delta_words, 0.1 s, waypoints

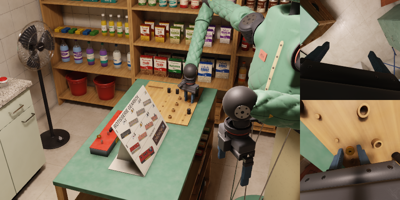R 225 1112 1902, 0 100 0, -78 0 62, 38. L 215 648 731, 0 100 0, 33 0 -94, 110. Base. Camera 1135, -1 50 86, 100 3 0

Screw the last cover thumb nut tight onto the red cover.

R left 1 close 38 L right 0 B500500500
